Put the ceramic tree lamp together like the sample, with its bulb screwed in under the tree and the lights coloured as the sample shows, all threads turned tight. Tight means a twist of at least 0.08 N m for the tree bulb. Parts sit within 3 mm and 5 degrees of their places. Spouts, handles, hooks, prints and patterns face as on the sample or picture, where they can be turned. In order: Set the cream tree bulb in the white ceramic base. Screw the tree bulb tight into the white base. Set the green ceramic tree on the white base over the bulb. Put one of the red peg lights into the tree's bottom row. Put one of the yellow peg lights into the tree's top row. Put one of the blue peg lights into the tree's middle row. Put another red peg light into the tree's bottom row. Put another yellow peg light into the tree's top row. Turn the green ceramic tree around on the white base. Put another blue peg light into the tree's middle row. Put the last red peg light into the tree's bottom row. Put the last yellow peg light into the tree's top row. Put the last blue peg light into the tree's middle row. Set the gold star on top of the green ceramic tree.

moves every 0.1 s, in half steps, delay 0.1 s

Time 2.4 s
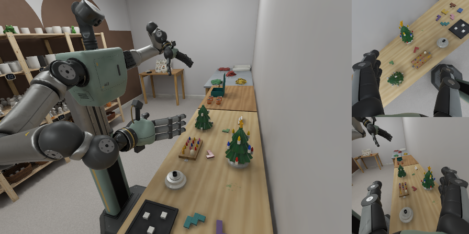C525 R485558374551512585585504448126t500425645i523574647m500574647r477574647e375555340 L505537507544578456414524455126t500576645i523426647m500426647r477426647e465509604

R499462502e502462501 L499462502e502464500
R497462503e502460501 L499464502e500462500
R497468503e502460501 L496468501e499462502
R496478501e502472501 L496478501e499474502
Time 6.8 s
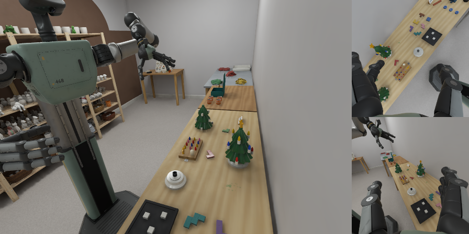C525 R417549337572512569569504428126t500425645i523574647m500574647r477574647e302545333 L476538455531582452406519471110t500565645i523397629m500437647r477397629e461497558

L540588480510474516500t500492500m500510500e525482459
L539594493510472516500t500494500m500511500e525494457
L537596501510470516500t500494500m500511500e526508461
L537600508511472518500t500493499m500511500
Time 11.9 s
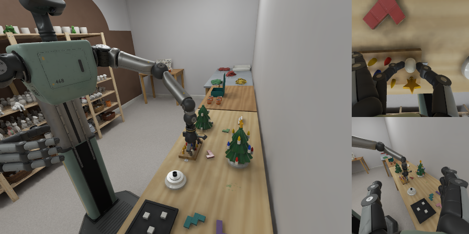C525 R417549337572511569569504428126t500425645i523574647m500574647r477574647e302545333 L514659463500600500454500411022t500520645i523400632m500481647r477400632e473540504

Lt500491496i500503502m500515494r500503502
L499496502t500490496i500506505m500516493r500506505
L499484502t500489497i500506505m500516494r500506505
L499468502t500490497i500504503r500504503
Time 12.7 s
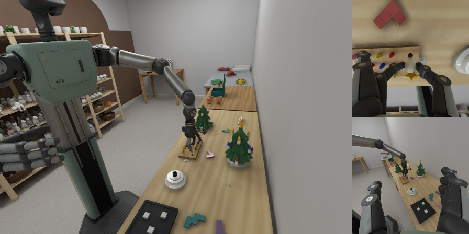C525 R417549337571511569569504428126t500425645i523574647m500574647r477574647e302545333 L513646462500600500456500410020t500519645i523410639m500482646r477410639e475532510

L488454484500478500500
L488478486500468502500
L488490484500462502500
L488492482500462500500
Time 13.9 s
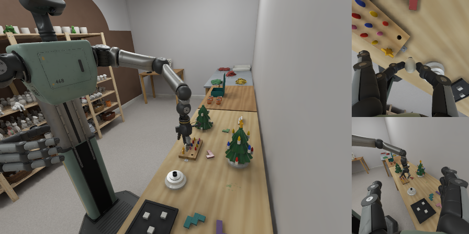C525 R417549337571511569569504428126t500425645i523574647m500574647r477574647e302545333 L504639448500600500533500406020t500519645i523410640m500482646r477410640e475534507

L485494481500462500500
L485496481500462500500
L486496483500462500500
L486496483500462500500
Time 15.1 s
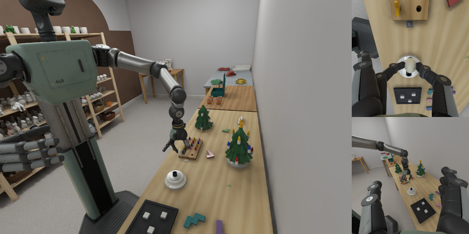C525 R417549337572511569569504428126t500425645i523574647m500574647r477574647e302545333 L496637434500600500593500464020t500519645i523410640m500482646r477410640e473539499

L485494481500462502500
L485496479500464500500e498494474
L485496479500464500500e499492471
L485494479500462500500e496498476
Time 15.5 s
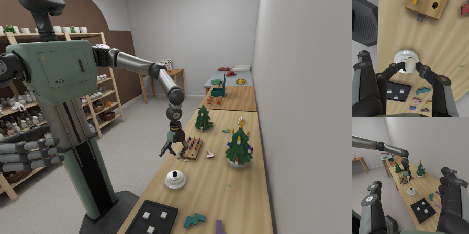C525 R417549337572511569569504428126t500425645i523574647m500574647r477574647e302545333 L493636429500600500600500492020t500519645i523410640m500482646r477410640e472539494

L483494479500462500500e496496476
L483496479500462500500e497494470
L485496481500462500500
L485496481500462500500e494498477
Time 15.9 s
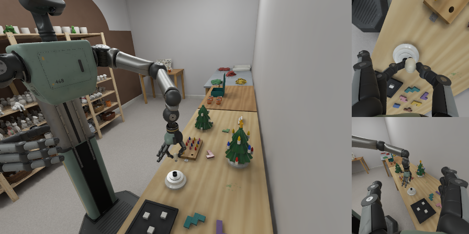C525 R417549337571511569569504428126t500425645i523574647m500574647r477574647e302545333 L489635424500600500598500520020t500519645i523410640m500482646r477410640e472538490

L488496482500462502500e494494477
L488498486499464502500e497496478
L491500488500466500500e493504481
L491502490500468500500
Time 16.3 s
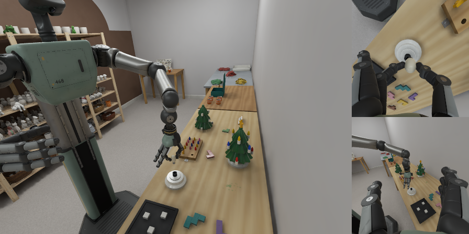C525 R417549337572511569569504428126t500425645i523574647m500574647r477574647e302545333 L487635420500600500589500546020t500519645i523410640m500482646r477410640e471538486

L491510490500480500500
L492518492
L493514496
hold
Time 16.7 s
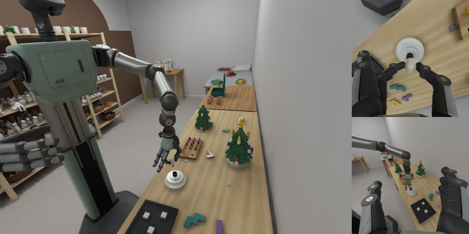C525 R417549337572511569569504428126t500425645i523574647m500574647r477574647e302545333 L486638417500600500584500554020t500519645i523410640m500482646r477410640e469540483

hold
hold
hold
hold
L499498504
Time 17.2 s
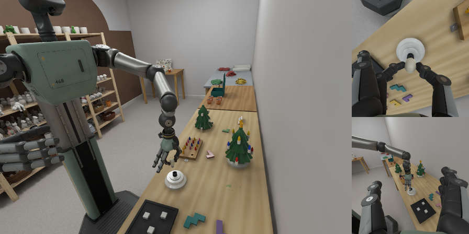C525 R417549337571511569569504428126t500425645i523574647m500574647r477574647e302545333 L486638418500600500584500554020t500519645i523410640m500482646r477410640e469540483

hold
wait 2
L503508497
L508518492
L508520490
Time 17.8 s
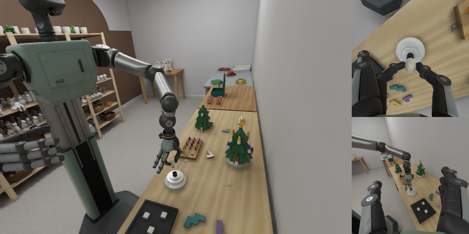C525 R417549337572511569569504428126t500425645i523574647m500574647r477574647e302545333 L487640416500600500584500554020t500519645i523410640m500482646r477410640e468541481

L505516495
L501512498
L500510502
L499510502
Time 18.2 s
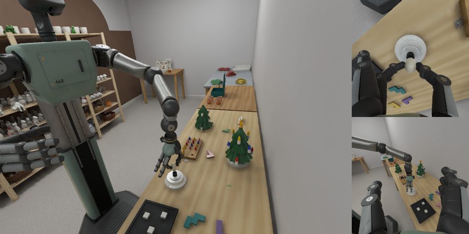C525 R417549337571511569569504428126t500425645i523574647m500574647r477574647e302545333 L487644415500600500584500554020t500519645i523410640m500482646r477410640e467542479

L499510504
hold
L499500502
hold
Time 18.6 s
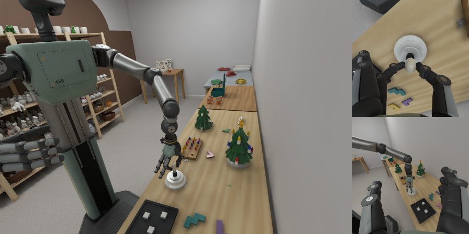C525 R417549337571511569569504428126t500425645i523574647m500574647r477574647e302545333 L487645415500600500584500554020t500519645i523410640m500482646r477410640e466543478

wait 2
L499502504
L499506504
L499506502
L499504502
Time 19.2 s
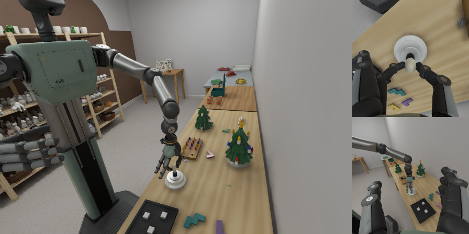C525 R417549337571511569569504428126t500425645i523574647m500574647r477574647e302545333 L487646415500600500584500554020t500519645i523410640m500482646r477410640e466544478

L499504504
L499504504
L499504504
L499506504
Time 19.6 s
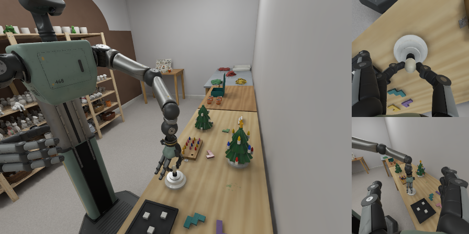C525 R417549337572511569569504428126t500425645i523574647m500574647r477574647e302545333 L487647415500600500584500554019t500519645i523410640m500482646r477410640e466544478

L499498502
hold
hold
hold
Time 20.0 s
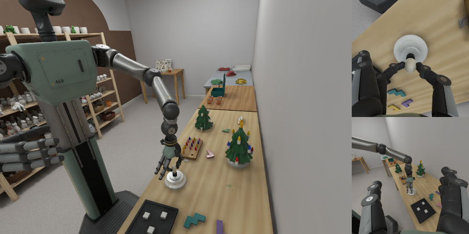C525 R417549337572511569569504428126t500425645i523574647m500574647r477574647e302545333 L487647415500600500584500554019t500519645i523410640m500482646r477410640e466544477

hold
hold
L497498505500542500500t500488496i500501500m500517494r500501501
L497500505500586498500m500518493
L497500505500602498500m500519493
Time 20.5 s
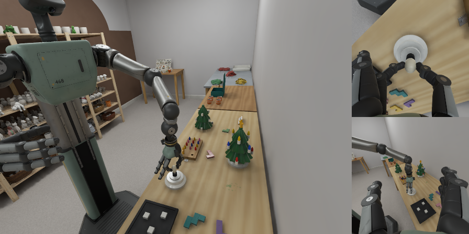C525 R417549337572511569569504428126t500425645i523574647m500574647r477574647e302545333 L487647415500600500594500535019t500519645i523412640m500482646r477411640e466542477

L497498505500604500500i500504502
L497500505500604500500t500488495i500506504
L499500504498604500500
L499500504498602500500
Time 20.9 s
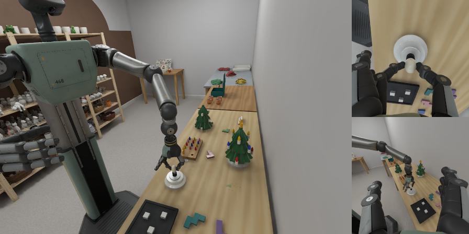C525 R417549337572511569569504428126t500425645i523574647m500574647r477574647e302545333 L487647415500600500591500458019t500519645i523415642m500483646r477412640e467537476

L497500505500602498500i500501500
L497500505500604498500i500498499
L499500504500604500500i500499499m500518493
L499500504500602500500e495472479
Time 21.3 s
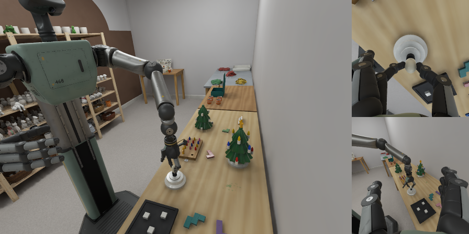C525 R417549337572511569569504428126t500425645i523574647m500574647r477574647e302545333 L487647415500600500535500406019t500520645i523416643m500483646r477412640e468532473

L497500505498602500500
L497500505498602500500i500502501e497486486
L499500504498604499500e498494490
L499500504498604499500e498502492
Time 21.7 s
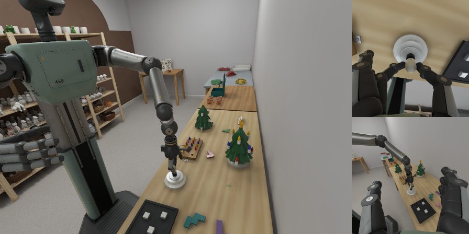C525 R417549337572511569569504428126t500425645i523574647m500574647r477574647e302545333 L487647415500600500460500408019t500520644i523418643m500483646r477412640e468527470

L499500504500604498500e496502491
L499500504500602500500
L499502504500596500500t500490497i500501500m500513495
L499502504498560500500t500497499i500501500m500505499
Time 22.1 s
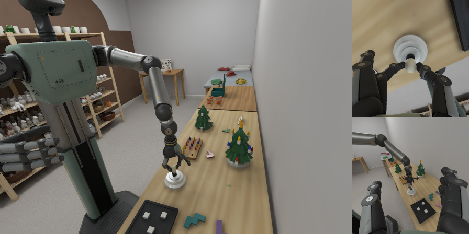C525 R417549337572511569569504428126t500425645i523574647m500574647r477574647e302545333 L488647415500600501407500463019t500520644i523419644m500483646r477412640e467525468

L499500504498520500500t500501500i500499500m500500501
Li500499500m500499500
L499502504500500500500t500501500
Lt500501500m500499499
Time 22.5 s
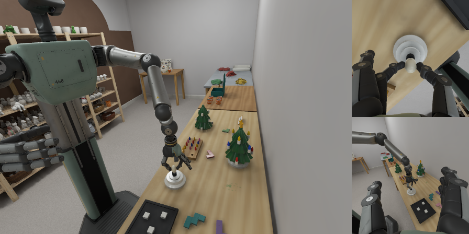C525 R417549337572511569569504428126t500425645i523574647m500574647r477574647e302545333 L488647416500600500402500480023t500522645i523418644m500481647r477412640e467524468

Lt500503500m500497500
Lt500504500m500496500
Lm500497500
Lt500501500i500490494m500498500r500493495
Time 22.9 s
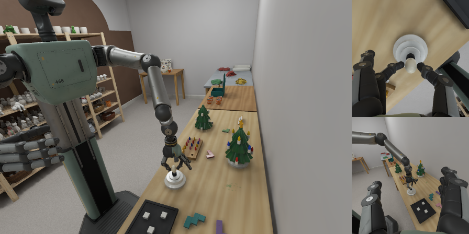C525 R417549337571511569569504428126t500425645i523574647m500574647r477574647e302545333 L488648416500600500402500480029t500525645i523418644m500478646r477412640e467524468

L499498502500492500500i500488493m500498500r500490492
L499498502500456500500i500488492r500490492
L499498502500418500500i500491493r500493494
L500496502500402500500t500501500i500493494r500494495
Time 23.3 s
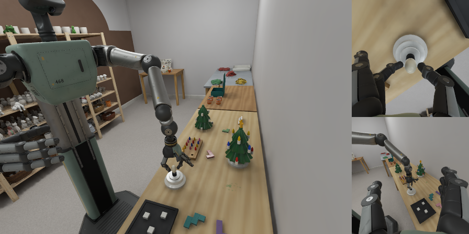C525 R417549337572511569569504428126t500425645i523574647m500574647r477574647e302545333 L487648415500600500413500450031t500525645i523406636m500476646r477402633e467527469

L501498504500396500500i500492493
L500498502500396500500
L499498502500396500500i500496497r500499499
L499498502500398500500
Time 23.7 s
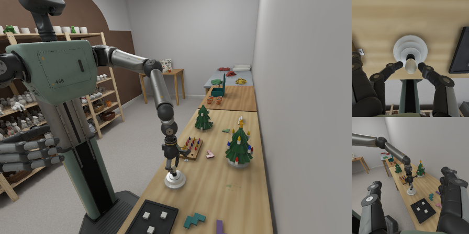C525 R417549337571511569569504428126t500425645i523574647m500574647r477574647e302545333 L488648415500600500474500404032t500526645i523398629m500476646r477398630e468533473

L499498502500398502500
L499498502500398502500
L499498502500396500500
L499498502500396500500
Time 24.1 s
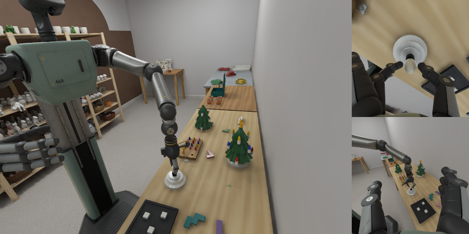C525 R417549337572511569569504428126t500425645i523574647m500574647r477574647e302545333 L487648415500600500548500412032t500526645i523397629m500476646r477398629e467538476

L499498502500396502500
L500498502500396502500
L500498502500398500500
L499498502500400500500
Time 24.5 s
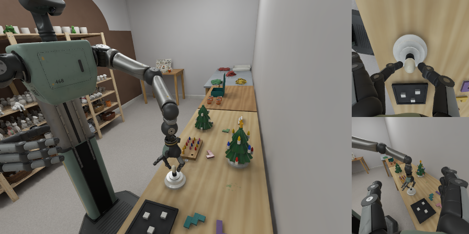C525 R417549337571511569569504428126t500425645i523574647m500574647r477574647e302545333 L487647415500600500596500472032t500526645i523397629m500476646r477398629e466544478

L499500504500398500500
L501498504500396502500
L500498502500398502500
L499498502500398502500
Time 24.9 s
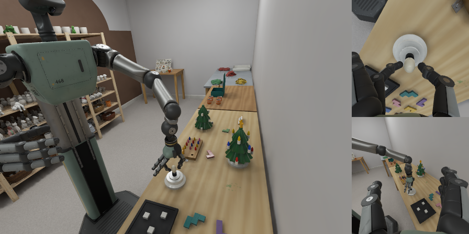C525 R417549337571511569569504428126t500425645i523574647m500574647r477574647e302545333 L487648415500600500589500546032t500526645i523397629m500476646r477398629e464548479

L499498502500396500500
L499498502500398500500
L500498502500396500500
L501498504500396502500
